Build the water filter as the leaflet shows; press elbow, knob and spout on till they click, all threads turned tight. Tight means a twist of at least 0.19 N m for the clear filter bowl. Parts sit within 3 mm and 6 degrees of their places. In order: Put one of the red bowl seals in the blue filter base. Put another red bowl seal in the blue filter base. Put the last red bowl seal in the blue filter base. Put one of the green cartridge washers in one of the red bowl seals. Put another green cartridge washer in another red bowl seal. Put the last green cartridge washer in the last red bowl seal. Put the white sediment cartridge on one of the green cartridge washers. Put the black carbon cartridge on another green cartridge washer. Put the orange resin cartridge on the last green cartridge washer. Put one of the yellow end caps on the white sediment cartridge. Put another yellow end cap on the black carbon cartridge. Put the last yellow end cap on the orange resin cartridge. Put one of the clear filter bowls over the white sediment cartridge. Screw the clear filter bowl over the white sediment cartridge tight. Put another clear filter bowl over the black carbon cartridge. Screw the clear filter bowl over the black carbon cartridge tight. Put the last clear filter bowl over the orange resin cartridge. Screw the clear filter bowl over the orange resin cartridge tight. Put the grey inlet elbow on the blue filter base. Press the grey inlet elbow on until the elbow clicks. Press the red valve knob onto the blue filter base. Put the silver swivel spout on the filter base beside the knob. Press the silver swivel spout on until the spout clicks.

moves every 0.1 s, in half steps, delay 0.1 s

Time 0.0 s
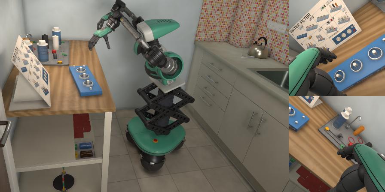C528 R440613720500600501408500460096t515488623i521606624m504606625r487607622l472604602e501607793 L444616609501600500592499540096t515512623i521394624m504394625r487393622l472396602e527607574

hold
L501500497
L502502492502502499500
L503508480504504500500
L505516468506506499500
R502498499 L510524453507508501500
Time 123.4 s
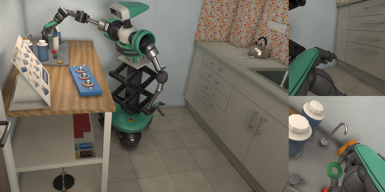C528 R337638704500600500405500469019t517523606i517570608m506545564r490542558l479541552e374609794 L577775711579555527496549413096t515512623i521394624m504394625r487393622l472396602e557685686

R579500407500472500500
R580500406500470500500e505490435
R580500406500470500500e509488435
R579500407499470498500e512492431
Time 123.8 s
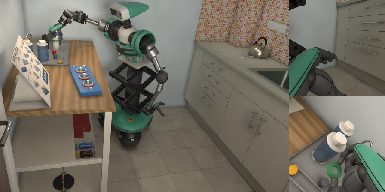C528 R352638685500600501413501450019t517523606i517570608m506545564r490542558l479541552e374607781 L577775711579555527496549413096t515512623i521394624m504394625r487393622l472396602e557685686

R579500407497472499500e515496425
R579502407500472500500e520494426
R579500407500470500500
R579498407500470500500
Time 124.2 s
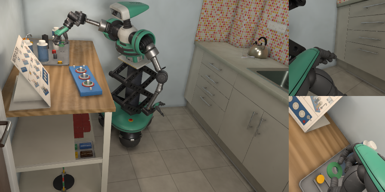C528 R366638668500600501423501436019t517523606i517570608m506545564r490542558l479541552e377606767 L577775711579555527496549413096t515512623i521394624m504394625r487393622l472396602e557685687

R579500407497470499500
R580500406497472499500
R579502407498472501500e548502422
R577504408498472501500e555500423
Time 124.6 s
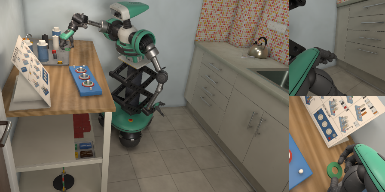C528 R383638647501600501440501420019t517523606i517570608m506545564r490542558l479541552e384607750 L577775711579555527496548413096t515512623i521394624m504394625r487393622l472396602e557685686

R570524417498472501500e551512432
R561548429500476500500e545524445
R537562456500486500500
R515558482
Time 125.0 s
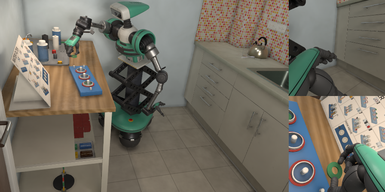C528 R397644631500600501455501411019t517523606i517570608m506545564r490542558l479541552e395609736 L577775711579555527496549413096t515512623i521394624m504394625r487393622l472396602e557685687

R502536499497500499500
hold
R500500500
R500500500
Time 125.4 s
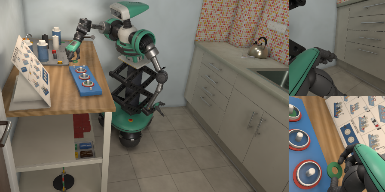C528 R398650630500600501456501410019t517523606i517570608m506545564r490542558l479541552e395612735 L577775711579555527496548413096t515512623i521394624m504394625r487393622l472396602e557685687

hold
B500503500
B499513500
B498526500
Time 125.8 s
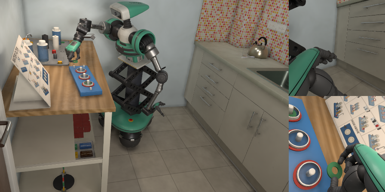C528 R398650630500600500456501410019t517523606i517570608m506545564r490542558l479541552e395612734 L577775711580555527496548413096t515512623i521394624m504394625r487393622l472396602e557685686

B498539500
B497547501
B497551501
B497549500
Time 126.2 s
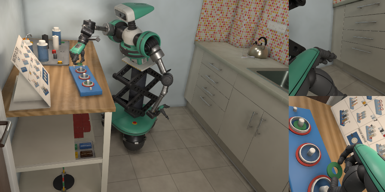C528 R409651618500600500456501410019t517523606i517570608m506545564r490542558l479541552e405612725 L589775700579555527496549413096t515512623i521394624m504394625r487393622l472396602e567685677

B498542500
B498530500
B499516500
hold
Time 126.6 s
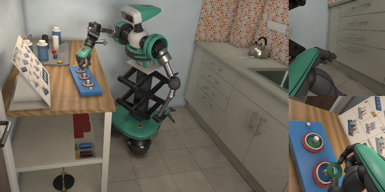C528 R421651606500600501456501410019t517523606i517570608m506545564r490542558l479541552e417612712 L600775688579555527496549413096t515512623i521394624m504394625r487393622l472396602e579685664

hold
hold
hold
hold
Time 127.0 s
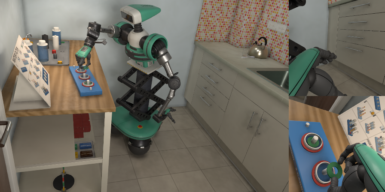C528 R420650607500600500456501410019t517523606i517570608m506545564r490542558l479541552e418612711 L599775689580555527496548413096t515512623i521394624m504394625r487393622l472396602e580685664

hold
hold
R500502500
R497520495
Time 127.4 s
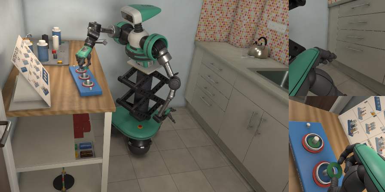C528 R420650606500600500456501410019t517523606i517570608m506545564r490542558l479541552e418612711 L600775688579555527496549413096t515512623i521394624m504394625r487393622l472396602e580685663

R496538489t500503500i500495498
R494534490
hold
hold
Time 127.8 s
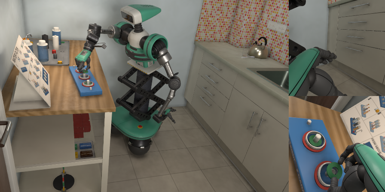C528 R419656605500600501456501410019t517522607i517569607m506545564r490542558l479541552e418615710 L600775688579555527496549413096t515512623i521394624m504394625r487393622l472396602e580685663

hold
hold
R496504500500500491500
R493510499497500483500
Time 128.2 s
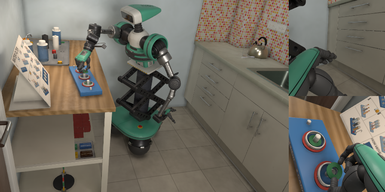C528 R419656605500600500456501410019t517522607i517569607m506545564r490542558l479541552e418615710 L600775688579555527496549413096t515512623i521394624m504394625r487393622l472396602e580685663

R492518502
R498524501499500494500
R500526500
R500526500
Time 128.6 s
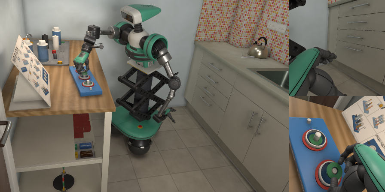C528 R419660605508600499456503410019t517522607i517569607m506545564r490542558l479541552e417618711 L600775688579555527496549413096t515512623i521394624m504394625r487393622l472396602e580685663

R501516502
hold
R500498500
hold
hold
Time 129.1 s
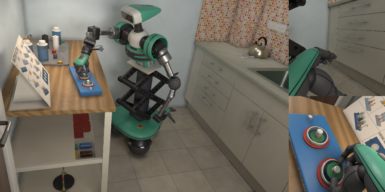C528 R419663605508600499456503410019t517522607i517569607m506545564r490542558l479541552e416620711 L600775688579555527496549413096t515512623i521394624m504394625r487393622l472396602e580685663

Rt500502499i500498499
Rt499500500i500499500
Rt500499500i500501500
Rt500498500i500502500
Rt500497500i500503500
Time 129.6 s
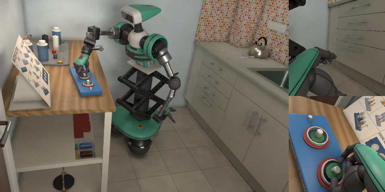C528 R419663605508600499456503410020t517522607i517569607m506545564r490542558l479541552e416620711 L600775688579555527496549413096t515512623i521394624m504394625r487393622l472396602e580685663

Rt499495500i499506500m500499504r500500503l500499502
Rt499497499m500499507r500500504l501498503
Rm500499507r500499503l500499505
Rm500500505r500500502
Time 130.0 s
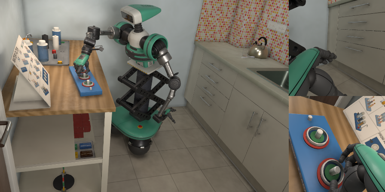C528 R419663605508600499456503410027t516517607i516576607m506543570r490542561l479539555e416620711 L600775688579555527496549413096t515512623i521394624m504394625r487393622l472396602e580685663

Rm500500503r500500502l500500503
R500484500r500500502
R500456500m500500501r500500502l500500502
R500448500m500500501r500500502
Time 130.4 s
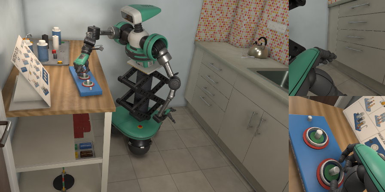C528 R419662605508600499456503410027t516518606i516576607m506543573r490541563l478539558e417620711 L600775688579555527496549413096t515512623i521394624m504394625r487393622l472396602e580685663

R501468502r500500502
hold
Rr500499501l501500500
Rr500499501
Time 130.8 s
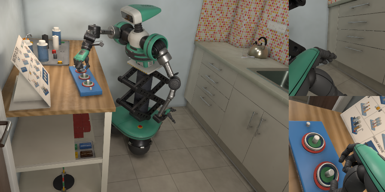C528 R419655605508600499456503410027t516518606i516576607m506543574r490541565l478539560e417617711 L600775688579555527496549413096t515512623i521394624m504394625r487393622l472396602e580685663

R497498504
R488498520500504500500e483490519
R475498542500506500500
R460498571501510502500
R448500591501514502500
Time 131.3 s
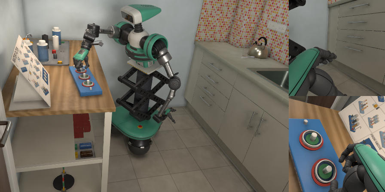C528 R417655608508600499454503411027t516518606i516576607m506543574r490540566l479539560e414616714 L600775688579555527496549413096t515512623i521394624m504394625r487393622l472396602e580685664

R442500601501516502500e439494592
R441498602503516501500e448492596
R442498604503516501500e457492595
R442496604503516501500
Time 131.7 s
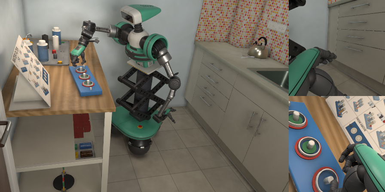C528 R406655628507600499445502417027t516518606i516576607m506543574r490540566l479539560e402615732 L600775688579555527496549413096t515512623i521394624m504394625r487393622l472396602e580685663

R442500604503516501500
R441500602503516501500
R439500603501516502500e484504598
R441500602501516502500e492500599
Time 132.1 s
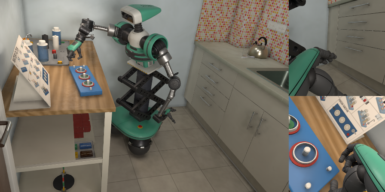C528 R396655646506600499437502422027t516518606i516576607m506543574r490540566l479539560e396616751 L600775688579555527496549413096t515512623i521394624m504394625r487393622l472396602e580685664

R442498604503516501500
R444498600503516501500
R452498582503514501500
R465500561503510501500
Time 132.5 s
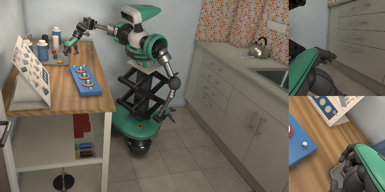C528 R383655669504600498428502431027t516518606i516576607m506543574r490540566l479539560e395617771 L600775688579555527496549413096t515512623i521394624m504394625r487393622l472396602e580685663

R481498531
hold
R500500500500500500500
hold
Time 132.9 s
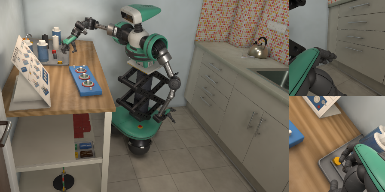C528 R379655677504600499425502434027t516518606i516576607m506543574r490540566l479539560e396618778 L600775688579555527496548413096t515512623i521394624m504394625r487393622l472396602e580685663

hold
B500501496
B500504485
R500498500 B501509469
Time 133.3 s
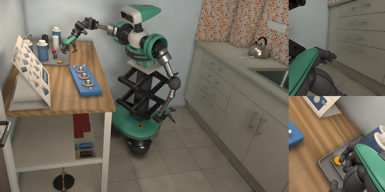C528 R379655677504600499425502434027t516518606i516576607m506543574r490540566l479539560e396618778 L600775688580555526496549413096t515512623i521394624m504394625r487393622l472396602e580685663

B502515453
B503519440
B503521430
B503522425
